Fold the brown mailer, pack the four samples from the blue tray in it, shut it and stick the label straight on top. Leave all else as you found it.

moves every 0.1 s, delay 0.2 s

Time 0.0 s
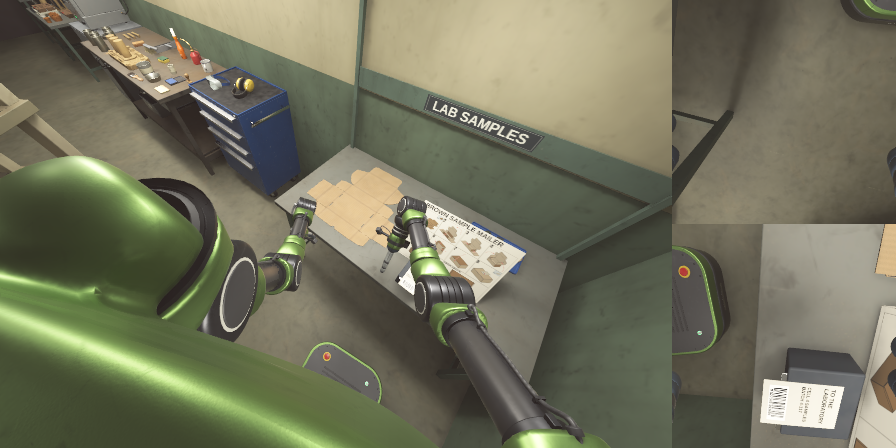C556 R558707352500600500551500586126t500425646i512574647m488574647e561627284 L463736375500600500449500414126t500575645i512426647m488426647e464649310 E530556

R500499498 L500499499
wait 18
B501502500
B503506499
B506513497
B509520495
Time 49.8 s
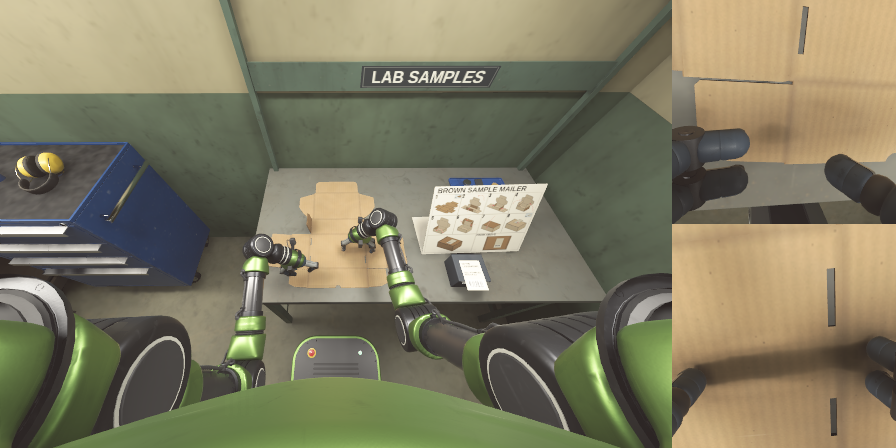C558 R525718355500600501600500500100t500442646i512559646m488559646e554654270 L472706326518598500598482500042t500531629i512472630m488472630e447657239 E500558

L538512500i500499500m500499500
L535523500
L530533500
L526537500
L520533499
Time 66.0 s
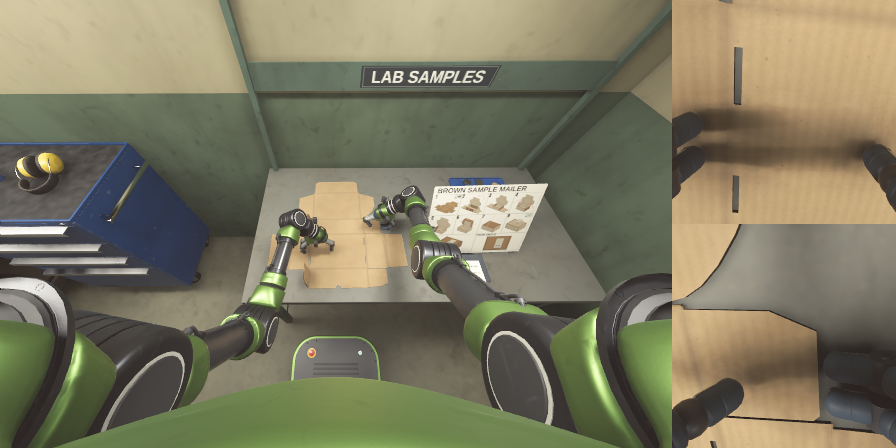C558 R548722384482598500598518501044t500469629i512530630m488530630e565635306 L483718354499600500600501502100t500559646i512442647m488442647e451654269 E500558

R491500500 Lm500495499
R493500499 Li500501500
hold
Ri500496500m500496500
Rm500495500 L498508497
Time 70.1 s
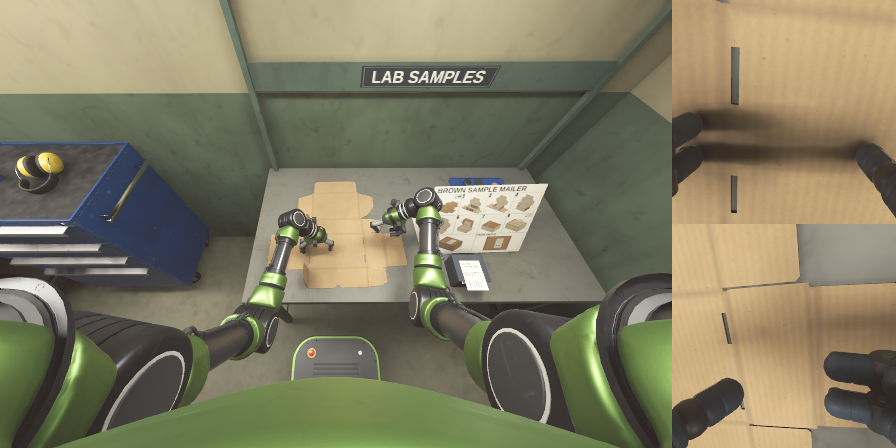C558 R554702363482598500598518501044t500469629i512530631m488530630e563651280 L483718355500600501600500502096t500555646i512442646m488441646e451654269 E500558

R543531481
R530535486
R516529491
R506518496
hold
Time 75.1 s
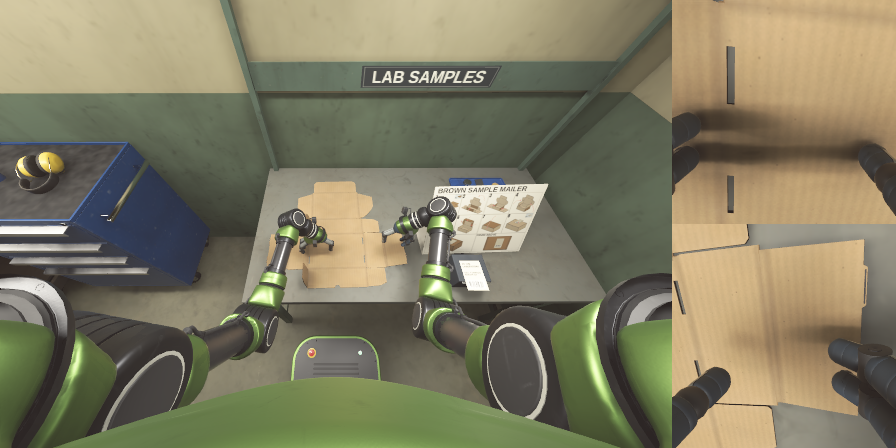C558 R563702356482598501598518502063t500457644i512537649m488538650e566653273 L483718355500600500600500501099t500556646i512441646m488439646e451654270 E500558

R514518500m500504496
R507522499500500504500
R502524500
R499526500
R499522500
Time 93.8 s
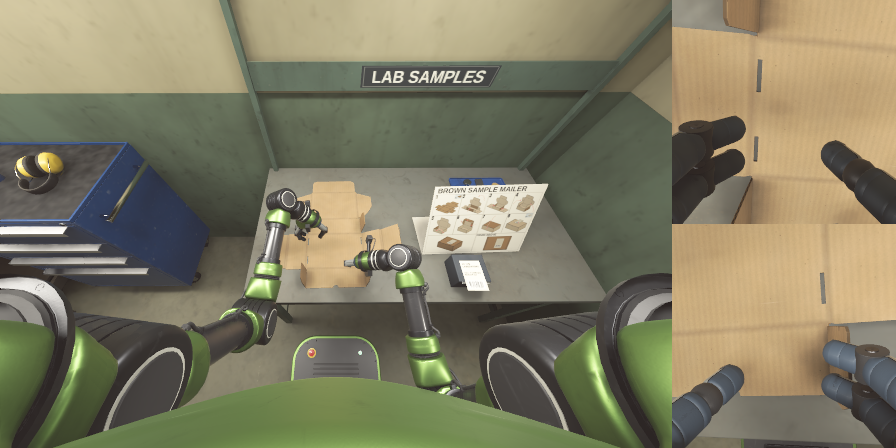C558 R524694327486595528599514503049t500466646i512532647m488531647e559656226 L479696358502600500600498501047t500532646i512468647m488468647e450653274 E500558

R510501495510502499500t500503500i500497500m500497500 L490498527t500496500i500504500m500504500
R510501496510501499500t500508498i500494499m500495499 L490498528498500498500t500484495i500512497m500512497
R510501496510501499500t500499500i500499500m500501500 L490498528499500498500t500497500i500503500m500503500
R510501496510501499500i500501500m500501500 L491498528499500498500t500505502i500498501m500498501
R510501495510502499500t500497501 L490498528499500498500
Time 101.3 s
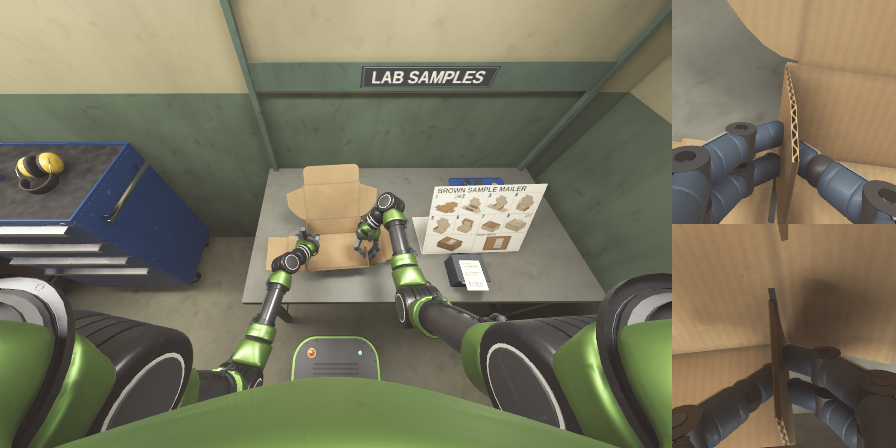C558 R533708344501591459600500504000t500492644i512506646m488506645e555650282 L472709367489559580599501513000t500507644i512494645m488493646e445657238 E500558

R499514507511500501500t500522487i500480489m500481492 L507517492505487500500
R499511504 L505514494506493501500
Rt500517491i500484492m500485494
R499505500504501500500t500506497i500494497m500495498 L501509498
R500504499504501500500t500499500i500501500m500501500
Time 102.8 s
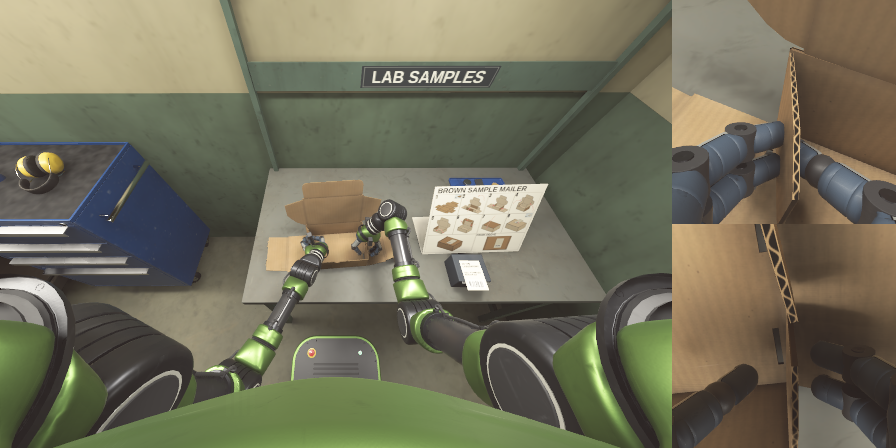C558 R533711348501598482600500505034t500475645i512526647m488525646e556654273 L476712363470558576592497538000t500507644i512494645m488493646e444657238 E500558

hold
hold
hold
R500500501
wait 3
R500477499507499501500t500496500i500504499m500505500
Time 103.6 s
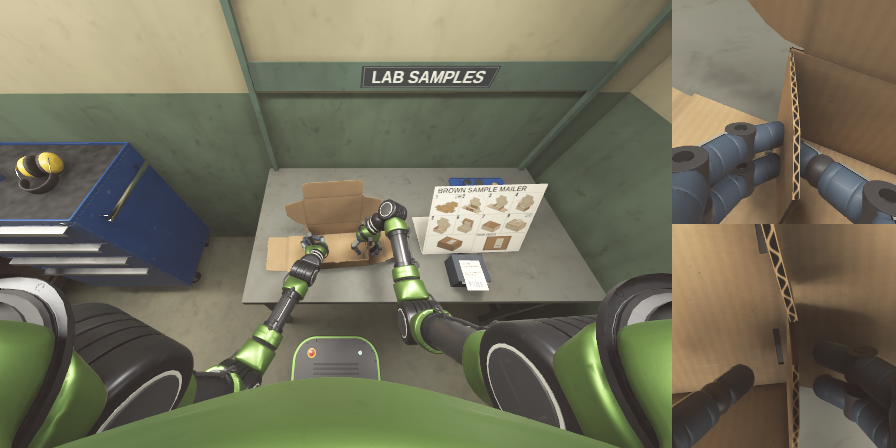C558 R533711348501598482600500505036t500473645i512526647m488525646e556653273 L476712363470558576592497538000t500507644i512494645m488493646e444657238 E500558

R501456500514498502500t500488500i500512499m500513500
R510442505518497505500
R522444512517498508500i500508500
R537453520515498512500
R548463525512499515500
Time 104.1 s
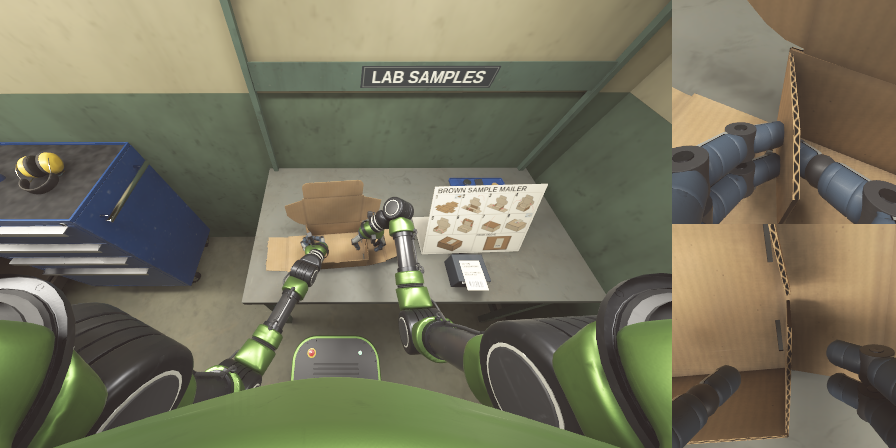C558 R534699349498600496600503507056t500463645i512536646m488536646e556655268 L476712363470558576592497538000t500507644i512494645m488493646e444657238 E500558

R557479523511499514500
R562493517510499511500
R562510509508499507500
R557522504506499505500
R539538502501499505500
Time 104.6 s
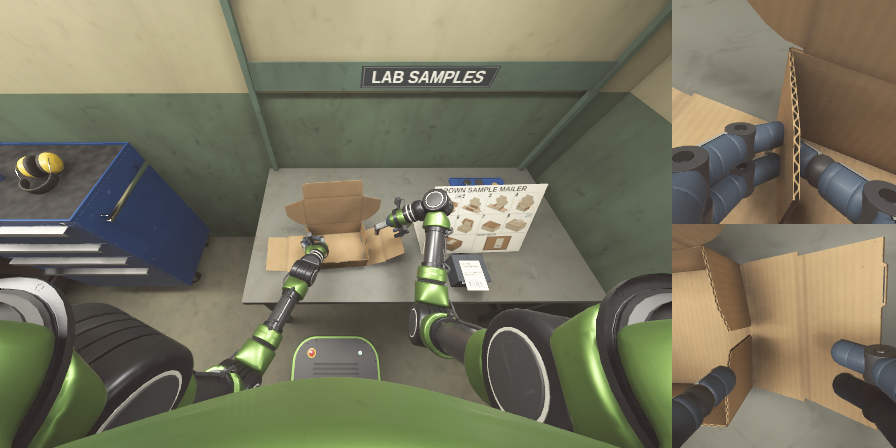C558 R554688357480597513598519511060t500461645i512537646m488538646e562654270 L476712363470558576592497538000t500507644i512494645m488493646e443657238 E500558

R516547502495499505500
R487535503489500503500
R465512505485500499500
R451483503486500495500
R446465500490500491500t500504500i500496500m500496500
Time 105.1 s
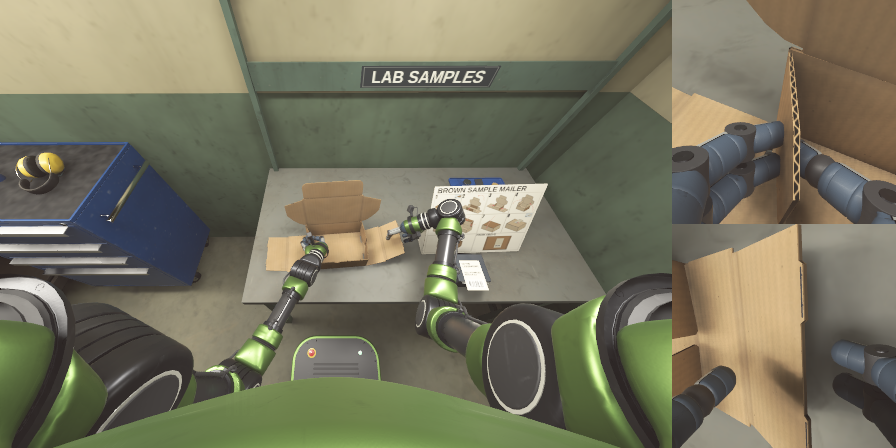C558 R563701359473596509596526511060t500461645i512537646m488538646e567653273 L475712363470558576592497538000t500507644i512494645m488493646e443657238 E500558

R444461497495501490500t500505500i500495500m500495500
R443467495499501491500
R442476495500500493500t500502500i500499500m500499500
R441482495t500509498i500493499m500493499
R443488495500500498500t500517496i500487498m500487498
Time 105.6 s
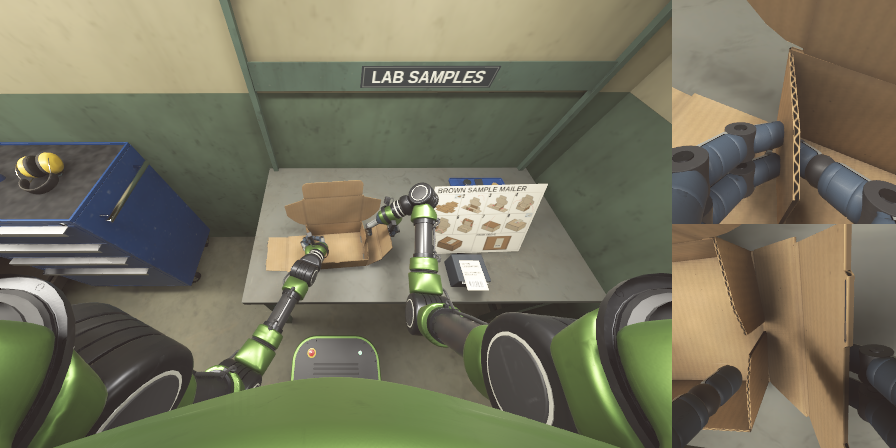C558 R542690358484599499598516508052t500465645i512534647m488535646e561652276 L476712363470558576592497538000t500507644i512494645m488493646e444657238 E500558

R446492495t500519495i500485497m500485497
R451496495t500495502i500502501m500502501
R455499496i500508502m500508502
R460507497i500511502m500511502
R464515497t500494501i500506501m500506501
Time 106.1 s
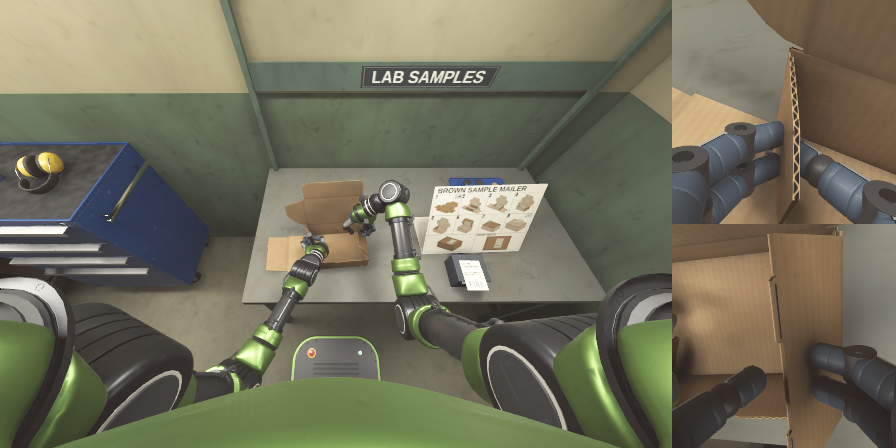C558 R520686357488599499599512508033t500477643i512527646m488527646e554653276 L476712363470558576592497538000t500507644i512494645m488493646e444657238 E500558

R471524497i500502500
R478524497i500499500
R487502498i500497500m500498500
R496473499i500496500m500497500
R505452500501500500500i500496499m500496499
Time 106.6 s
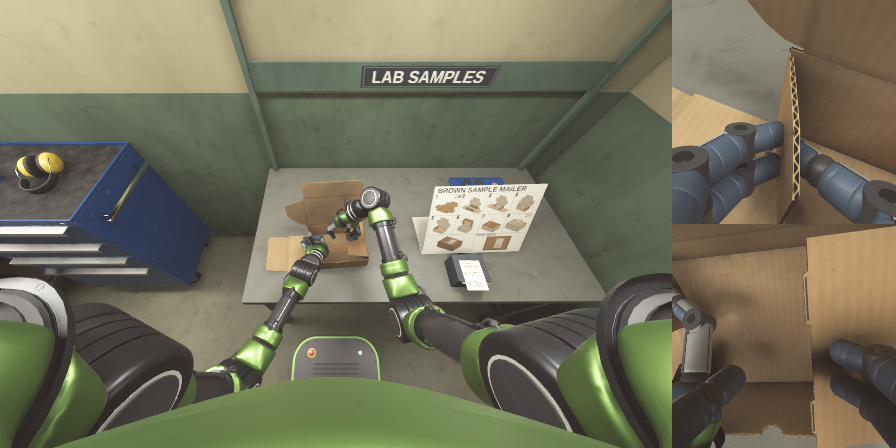C558 R508692356488599499599512508053t500467646i512537647m488537647e551653275 L476712363470558576592497538000t500507644i512494645m488493646e444657238 E500558

R513448501502500500500i500496499m500496499
R529462501504500500500i500496499
R545479501506500500500i500498500
R558493500508500500500
R564499500510500500500i500501500
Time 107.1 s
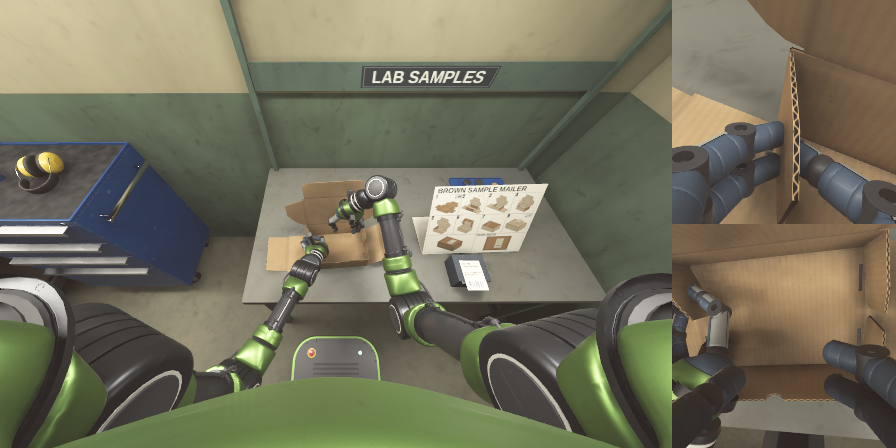C558 R512676356488599502599512508048t500467646i512532646m488532646e551652277 L476712363470558576592497538000t500507644i512494645m488493646e444657238 E500558

R566502500510500500500i500501500
R566503501511500499500
R565505501511500499500
R564507502511500500500
R564510503511500500500
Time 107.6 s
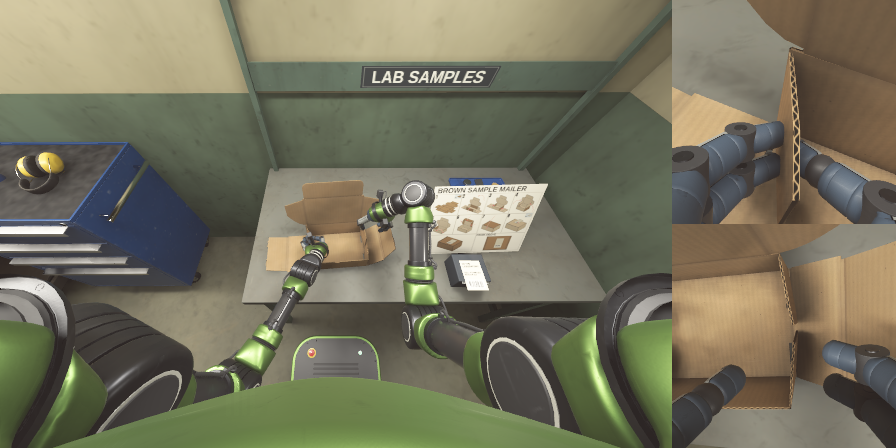C558 R535676356487598514599512509048t500467646i512532646m488532646e558654270 L476712363470558576592497538000t500507644i512494645m488493646e444657238 E500558

R565511504511500500500
R565512504512500500500
R561512503511500500500
R544509502508500500500
R524505501
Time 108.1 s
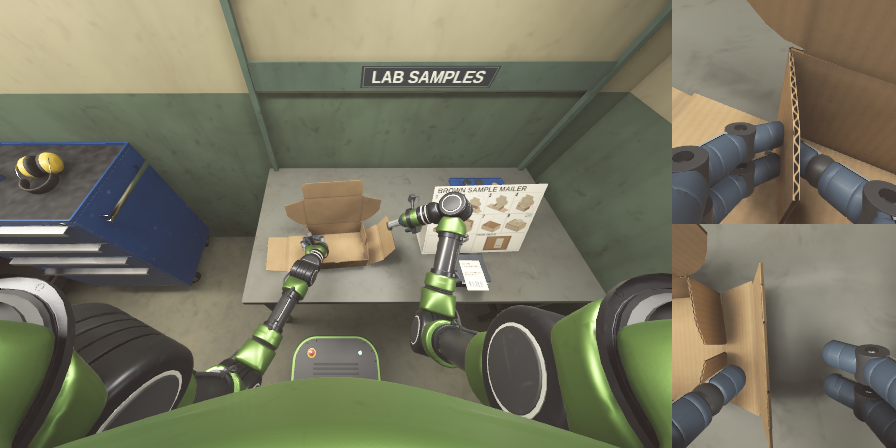C558 R564680358486594531599511512048t500467646i512532646m488532646e563655265 L476712363470558576592497538000t500507644i512494645m488493646e443657238 E500558

hold
hold
hold
R498521501494500501500
R495541501488499503500
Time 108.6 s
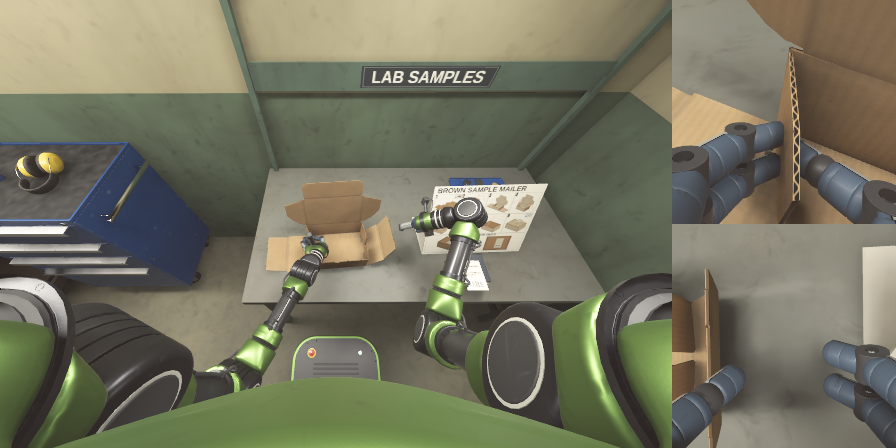C558 R573682358486592536599510512048t500467646i512532646m488532646e565655264 L476712363470558576592497538000t500507644i512494645m488493646e443657238 E500558

R485547501484499504500
R474537499484499503500
R462519498486499502500
R453504497489499501500
R448492496493500501500
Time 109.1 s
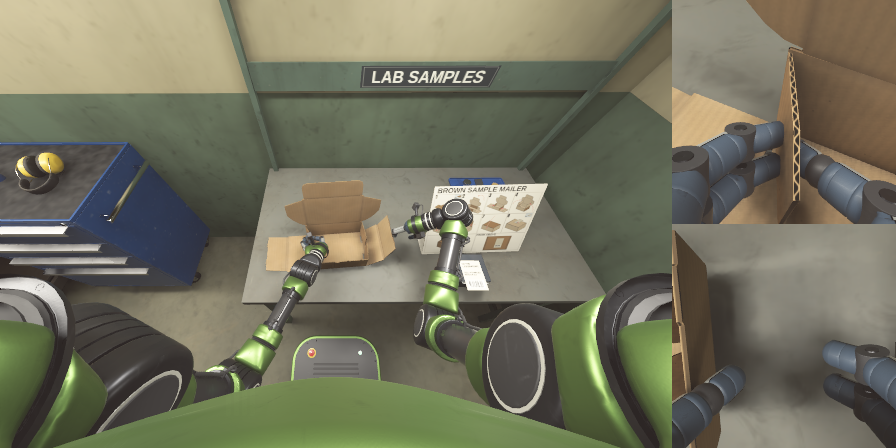C558 R567695358482596520598516511048t500467646i512532646m488532646e565654268 L476712363470558576592497538000t500507644i512494645m488493646e443657238 E500558

R446486496
R446487495
R447492495
R448499495
R450504496t500499500
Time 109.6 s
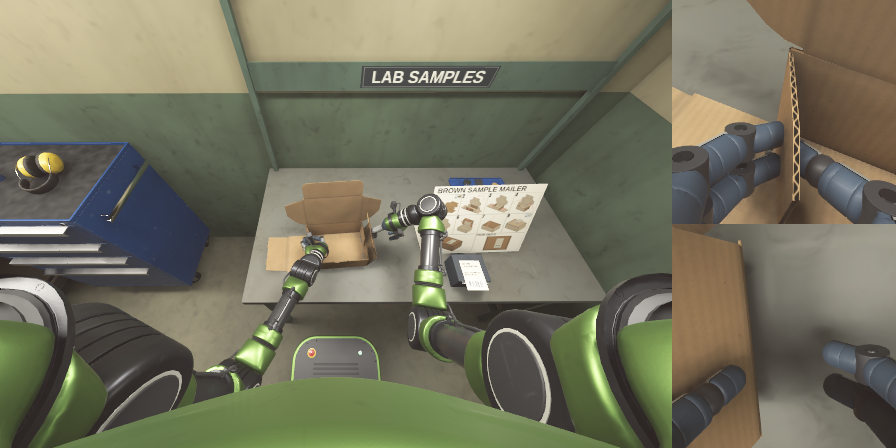C558 R549693357482598513598517510048t500467645i512532646m488532646e561655268 L476712363470558576592497538000t500507644i512494645m488493646e443657238 E500558

R459513496500499503500
R470520497500499505500t500503500i500496500m500496500
R481524499500499506500t500504500i500495500m500495500
R489523500t500504500
R494519501500500501500t500503500i500495500m500495500
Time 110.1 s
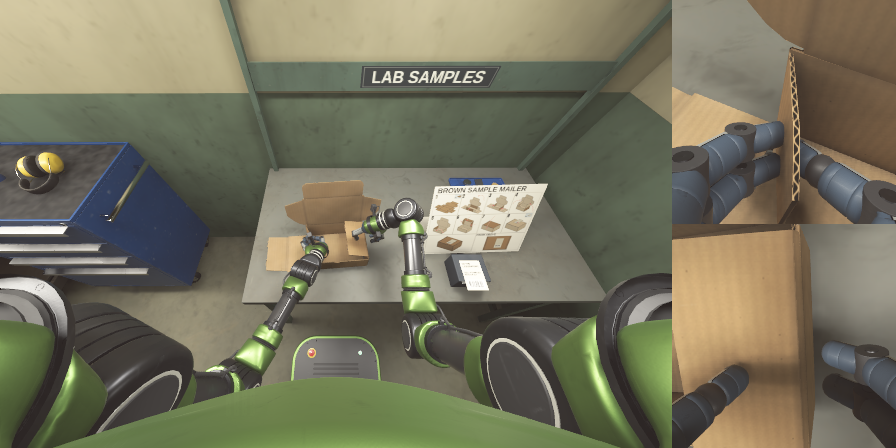C558 R530696355479597512597520511043t500470645i512531647m488531646e558655265 L476712363470558576592497538000t500507644i512494645m488493646e444657238 E500558

R497516502500500497500i500498500m500498500
R498515502500501496500t500511497i500490498m500490498
R498515503500501495500t500519493i500483495m500483495
R499515503500501496500t500521492i500482495m500482495
R499517503500500496500t500516494i500481495m500481495
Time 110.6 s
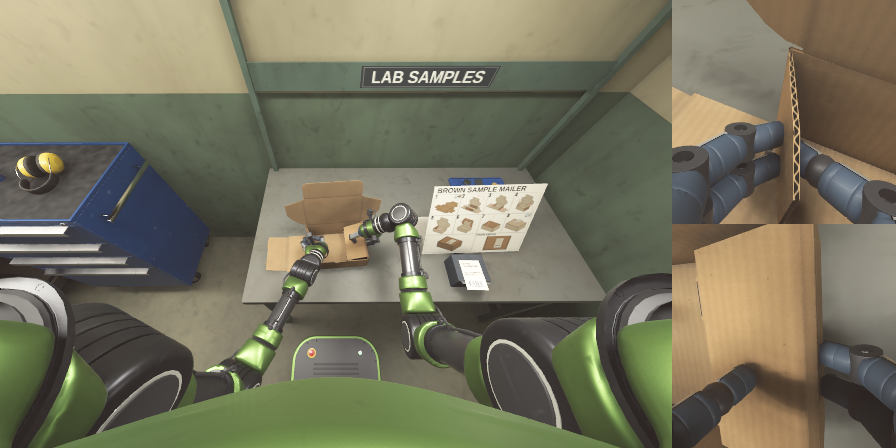C558 R528702356479597512598520510035t500476644i512528646m488528646e557656265 L476712364470558576592497538000t500507644i512494645m488493646e443657238 E500558

R499520504500500497500i500485497m500485497
R498521504500500497500t500504499i500489498m500489498
R497521504t500498502i500494500m500494500
R497521504t500493504i500498501m500498501
R497521503500500499500t500492504i500500501m500500501
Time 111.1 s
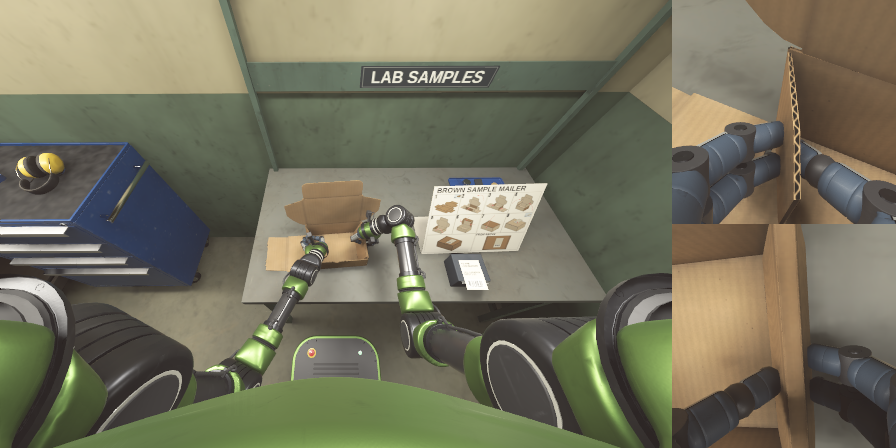C558 R529708357485598513599514509013t500490639i512521644m488521644e556655266 L475712364470558576592497538000t500507644i512494645m488493646e443657239 E500558

R499519502t500496501
R501513502500499501500t500507497i500493498m500493498
R505508501500499504500t500516492i500487496m500487496
R507503501500499505500i500486496m500486496
R507502501500499506500t500513495i500485497m500486497
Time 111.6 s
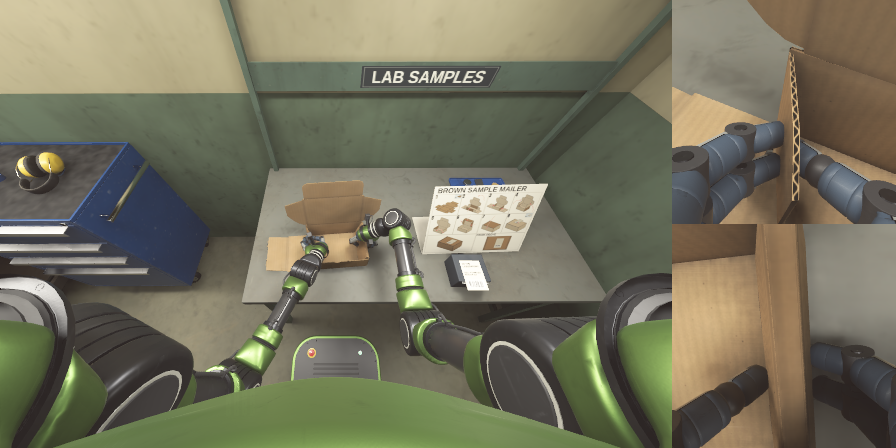C558 R529714358486598513599513509021t500485642i512522645m488522645e557655267 L476712363470558576592497538000t500507644i512494645m488493646e444657238 E500558

R505500501500499506500i500487497m500487497
R503499501500499506500t500508498m500489498
R502499501499499505500t500511496i500489497
R501499501499499505500t500510496i500491498m500492498
R501499501499499506500t500507497i500495499m500495499
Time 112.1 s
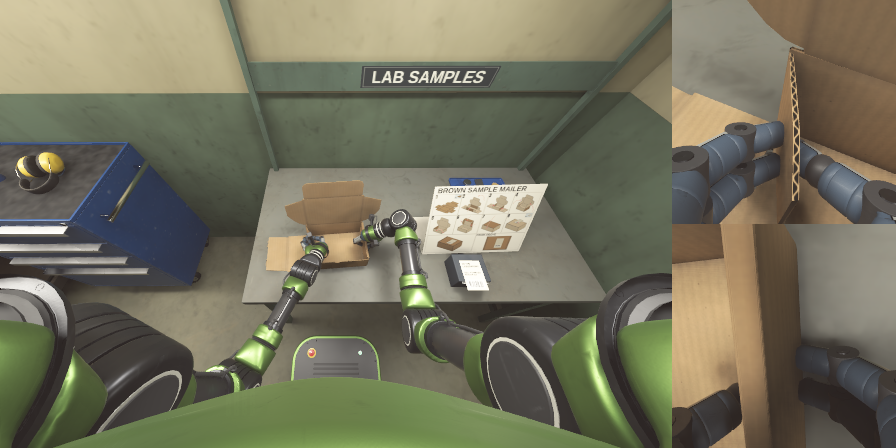C558 R531715358478597512597521511006t500491640i512514644m488514644e558655268 L476712363470558576592497538000t500507644i512494645m488493646e444657238 E500558

R502498501500499508500t500510496i500493498m500493498
R502498501500499509500t500512494i500491497m500491497
R502498500499499509500t500508497i500494499m500494499
R501498500t500510496i500493499m500493499
Ri500493498
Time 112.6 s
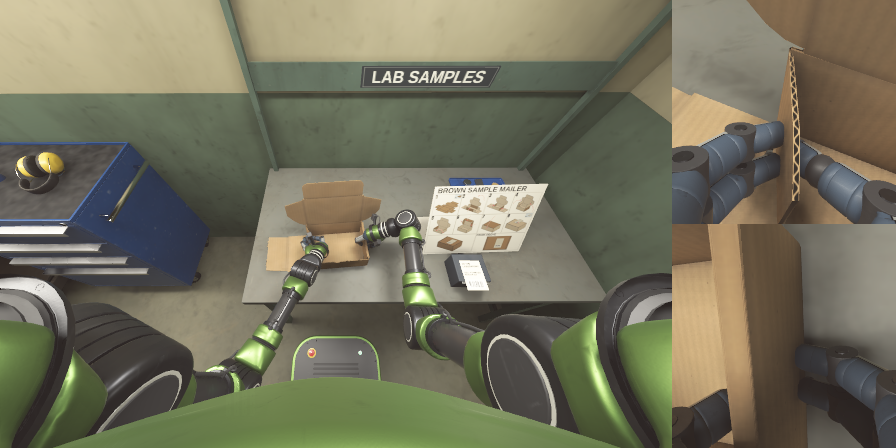C558 R532714358469594511595530512007t500491641i512514645m488514645e559654269 L476712363470558576592497538000t500507644i512494645m488493646e444657238 E500558

R500499500500500502500t500512495i500492498
Rm500492497
R500499500t500512494
hold
hold
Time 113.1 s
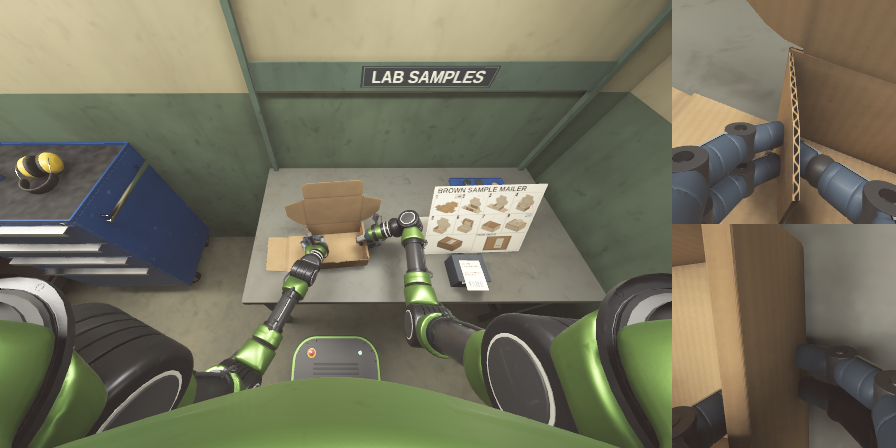C558 R532714359465593510593534512007t500490643i512514646m488514646e560654270 L476712363470558576592497538000t500507644i512494645m488493646e444657238 E500558

R500499500500500499500i500493498m500493498 L498507497497501499500t500487494i500510496m500511495
R500499500500500497500t500510495i500494498m500494498 L498506497495502499500t500501500i500501500m500501500
R500500500500500496500m500494499 L497504496494503498500t500502500i500499500m500499500
R500500500500500496500t500509496i500495499m500495499 L497503496493504498500t500502500i500497500m500497500
R500500499501500496500 L496499496494504498500t500502500i500496500m500496500
R499500498501501496500t500508496 L496497496494504498500t500508500i500491501m500490500
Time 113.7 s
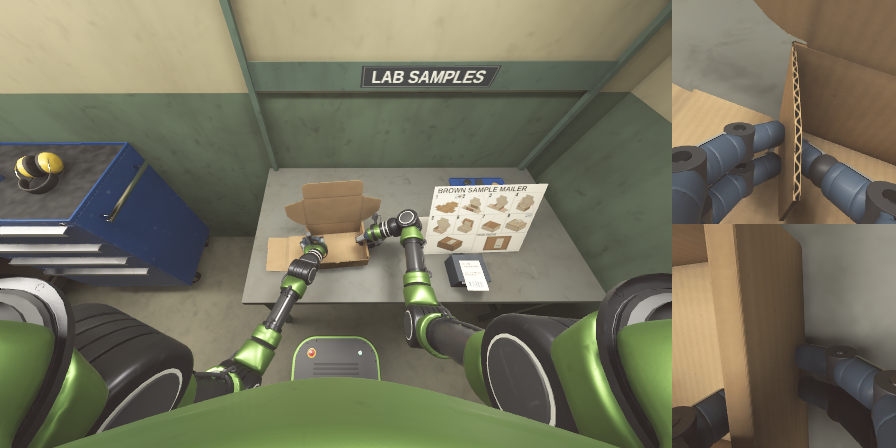C558 R532714358468594511594531512007t500490643i512514646m488515646e559654269 L475713362473562574593498537001t500510645i512492645m488492647e444657237 E500558

R499500498501501496500 L496495497494503498500t500517500i500483501m500481499
R499500499500501496500 L497493496494504498500t500516500i500484501
R499501499500500496500i500496499m500495499 L497482492491508498500t500512501m500489500
R500501500500500497500 L498469487488513498500
L499459483485517498500i500497500
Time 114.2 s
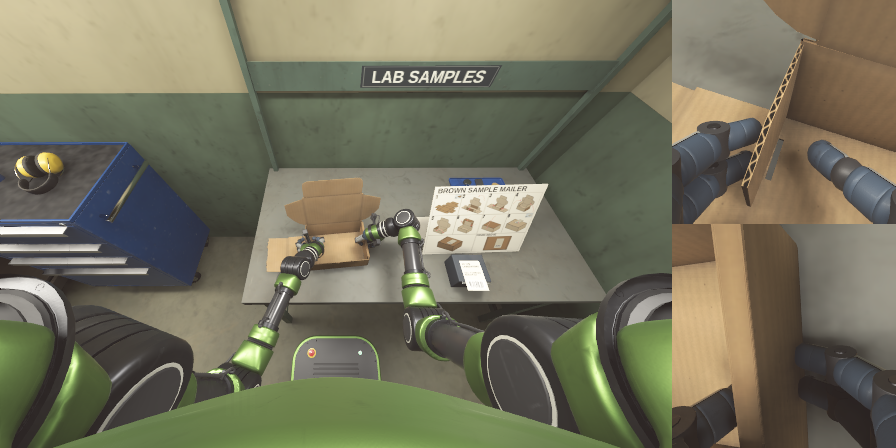C558 R532714358473596511596525511007t500491642i512514646m488515646e559655268 L474712361478569569595498532033t500525645i512476646m488475646e444657236 E500558

R500500499500500499500t500509496i500495498 L501456480486519498500t500496500i500504500m500504500
Rt500510495i500494498m500493498 L511461479491518496500t500495500m500505500
Rt500511494i500492497m500492497 L523468478498516493500t500494500
Rt500509495i500494498m500494498 L536476477505515490500t500495500i500504500m500505500
Rt500510495i500493498m500493498 L545481477511513488500t500495500i500504500m500505500
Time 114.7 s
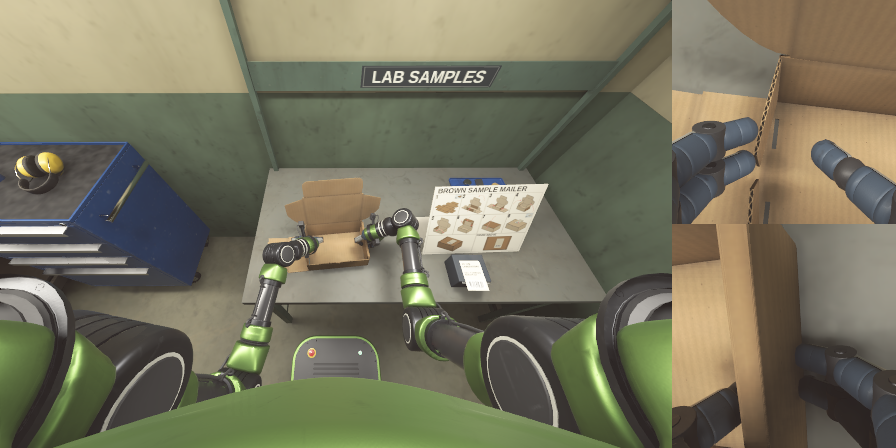C558 R532714358476596511597523511006t500491642i512514646m488515646e558655268 L476697354496580560600498510032t500525646i512476646m488476646e445657234 E500558

Rt500509496i500495499m500494499 L551485478514513487500t500495500i500504500m500505500
Rt500507497i500496499m500496499 L555488481515513487500t500495500i500504500m500505500
L559492485516514487500t500495500i500504500m500505500
L563496489516515488500t500495500i500504500m500505500
L567500491516516488500t500495500i500504500m500505500
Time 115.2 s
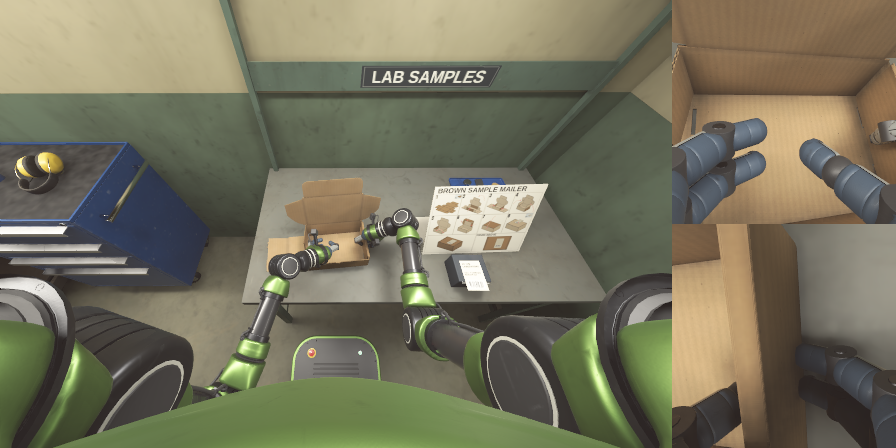C558 R532714358476596511597523511007t500491642i512515646m488515646e558655268 L495689346520569570598482489019t500518646i512481646m488482646e442656227 E500558

Rt500508496m500495498 L568501492516516489500t500495500i500504500m500505500
Rt500510495i500494498m500494498 L566503493515515489500t500495500i500504500m500505500
Rt500511495i500493498m500493498 L562505495514514490500t500495500i500504500m500505500
Rt500512494 L551509499t500495500i500504500m500505500
Rm500492498 L539512502505506496500t500495500i500504500m500505500
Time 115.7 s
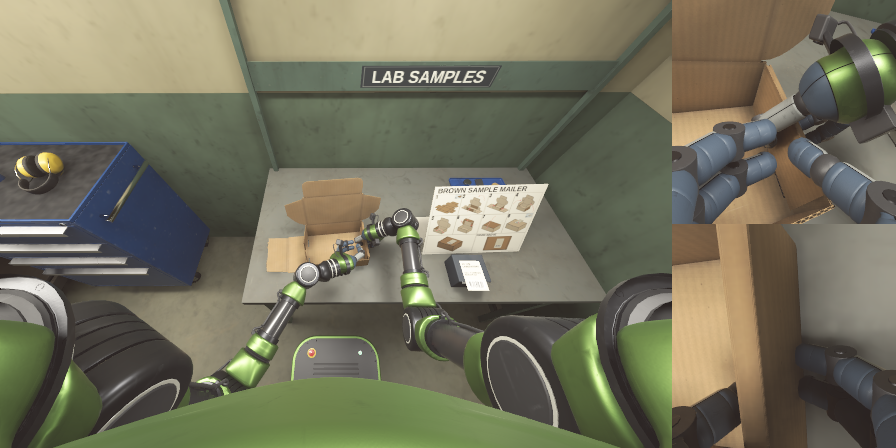C558 R532714358476596511597523511006t500491642i512514646m488515646e558655268 L522689342545548576589473464005t500511646i512487646m488489647e439656231 E500558

L524510502i500504500m500505500
Li500504500
Li500504500m500502500
L500500499500500500500t500498499i500501500m500502499
Lt500495497i500502499m500505498
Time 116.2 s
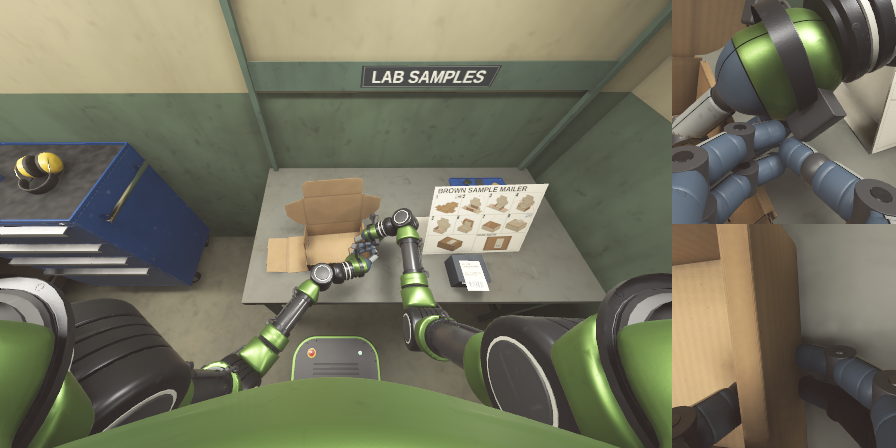C558 R532714358476596511597523511006t500491642i512514646m488515646e558655268 L535692343552541575585471457000t500506646i512493646m488495647e443657239 E500558

Lt500492496i500504498m500507497
L500500500t500487493i500509496m500511495
Lt500493497i500504498m500507497
L500503500t500499500i500499500m500502499
L501508500500499500500i500499500
R500501499 L501512499
R500502499500500499500 L501514498
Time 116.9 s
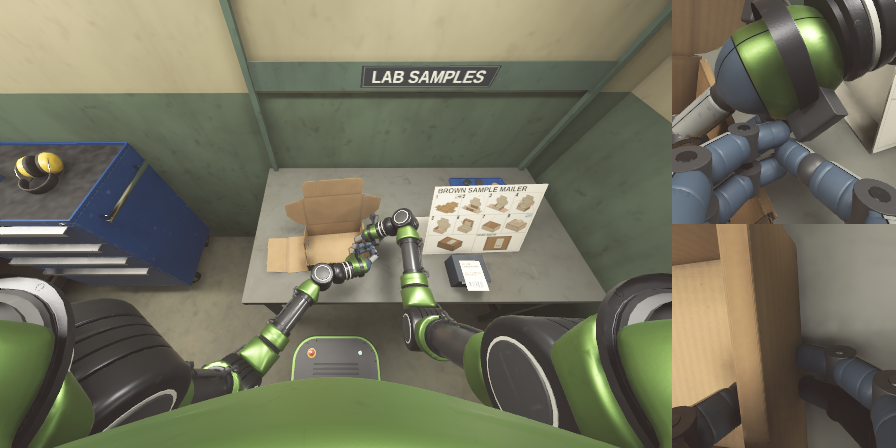C558 R532714358476596511597523511006t500491642i512514646m488515646e558655268 L535693343552541575585471457000t500503645i512495646m488496646e443657239 E500558

R500503499 L500514497t500499499m500502499
R500504499500500498500 L499513497
R500505498500500498500 L498516496
R501506498500500498500 L498520495
L498521494
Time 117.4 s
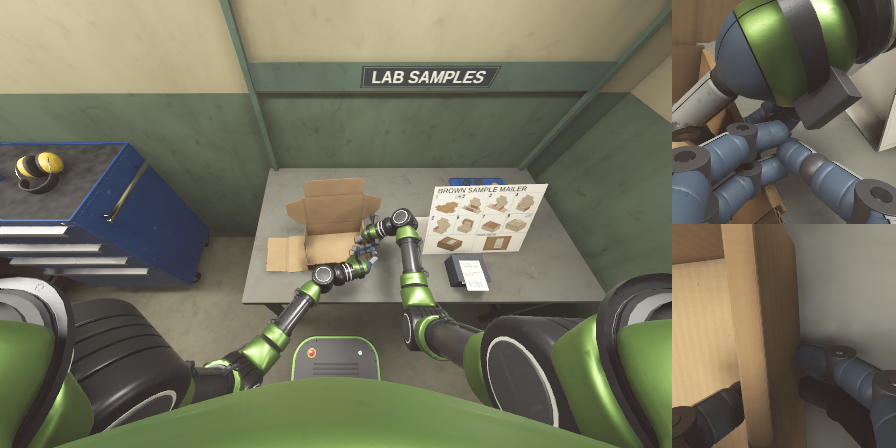C558 R532714359478597512597521511006t500492642i512514646m488514646e558655269 L536697344551540576586471457000t500504645i512494646m488498646e444657241 E500558

Lt500498499
R500505498500500500500 Lm500497501
hold
R500505499
Lt500498499m500496502
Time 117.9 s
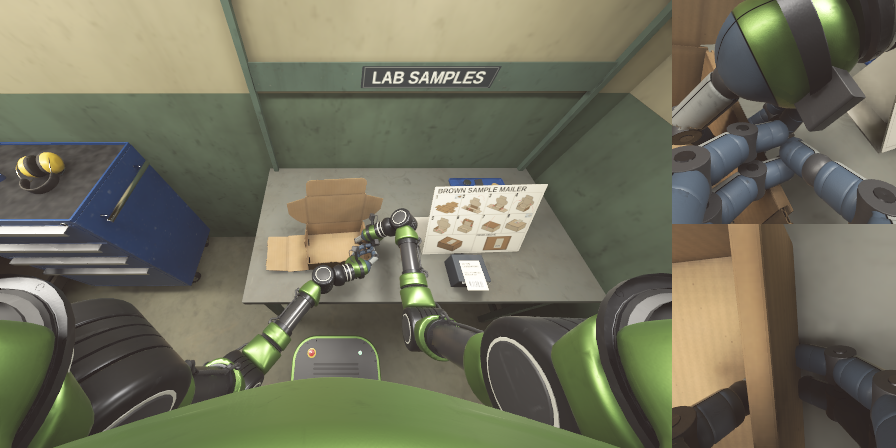C558 R533715359479597512597519511005t500492642i512514646m488514646e559655269 L536697344551538577586472457000t500506645i512494646m488501644e444657242 E500558

hold
Lm500495502
L499517493
L500507495497501501500t500498499
Rt500509496i500495499m500495499 L500495496t500499499m500494502
R501504499t500503499i500498500m500498500 L495483495498502500500t500509501i500491502m500485504
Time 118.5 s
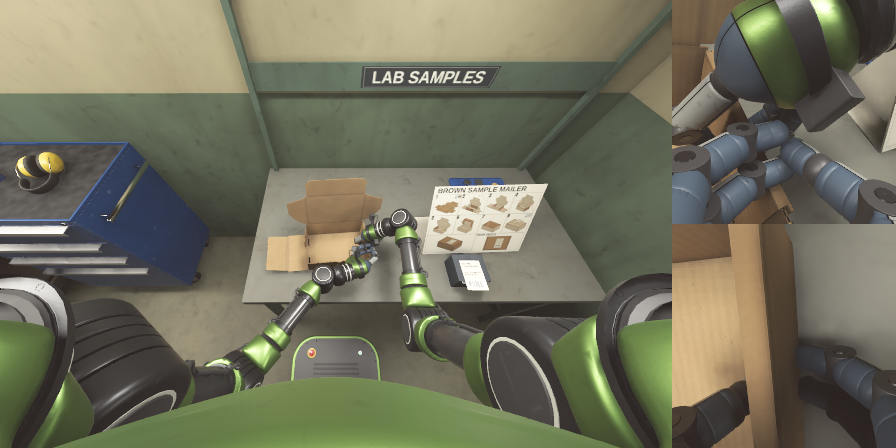C558 R532715359480597513598519512005t500492642i512514646m488514646e558655269 L536697344551539577586472457000t500506645i512494646m488500644e444657242 E500558

R502503498t500499500i500501500m500501500 L486473494498501500500t500525502i500475502m500470503
R502502498t500498500i500502500m500502500 L473469496495498501500t500535501i500469501m500461501
R502500498500501501500t500498500i500504500m500504500 L460475496490495504500t500530500m500470499
R501498499t500497500i500505500m500505500 L451483498485492506500t500520499i500479499m500481499
R501497499500501501500t500484502i500512500m500512500 L446489499482491508500t500509499i500489499m500492499
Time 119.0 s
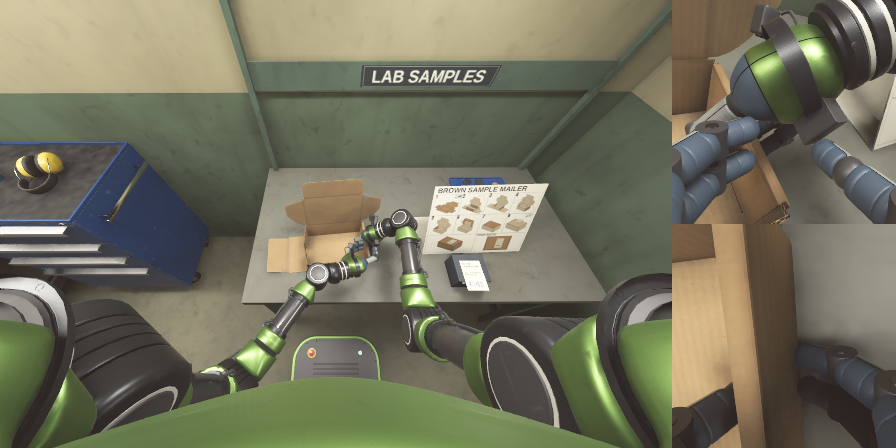C558 R532715358479597512597519511010t500489642i512515646m488515646e558655267 L530690342551543574586471458045t500532647i512471648m488468648e441657236 E500558

R500497500500501497500t500475502i500520500m500520500 L443493501480490508500
R499498500500501493500t500472502i500523500m500523500 L442494502479489509500i500498500
R498499500501502490500 L442495502479489509500
R497499499501502489500t500489501i500510500 L442494502479489509500t500499500m500501500
R496499498501502490500m500504500 L441495503479490509500
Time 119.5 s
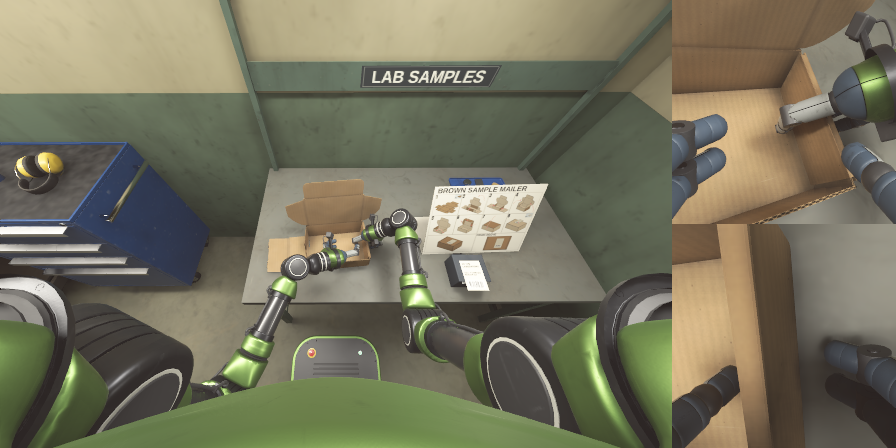C558 R533715358483598512598516510056t500463645i512536646m488537647e558655267 L508686342537566565593472476072t500545645i512457647m488456647e440656229 E500558

R494500498501501492500 L440497505479491509500
R493500498501501494500 L437501508480493508500
R493501499501501494500 L434503510482495507500
R493501499501501495500 L432506512483496506500
R492501499501501494500 L431507512484497506500
